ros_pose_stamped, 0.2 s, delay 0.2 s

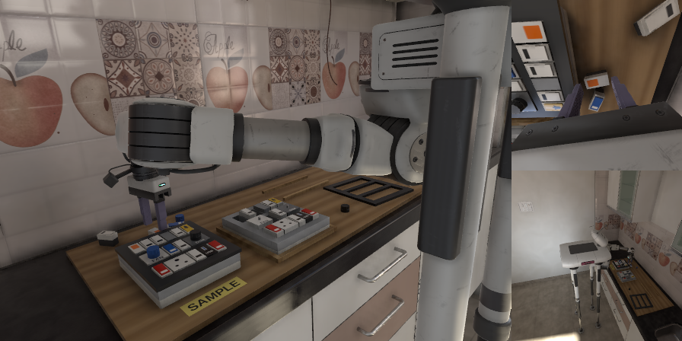R 759 202 887, -1 0 -100, 99 16 -1, 52. Base. Camera 8 514 1219, 72 -64 -27, -67 -74 -7
pose: {position: {x: 0.7589, y: 0.2018, z: 0.8870}, orientation: {x: -0.648, y: -0.762, z: 0.003, w: 0.004}}
gripper: {position: 0.0516}
base: {forward: 0.0000, left: 0.0000, turn_left: 0.000}

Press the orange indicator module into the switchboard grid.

pose: {position: {x: 0.7587, y: 0.2011, z: 0.8674}, orientation: {x: -0.651, y: -0.759, z: 0.003, w: 0.004}}
gripper: {position: 0.0297}
base: {forward: 0.0001, left: 0.0000, turn_left: 0.000}
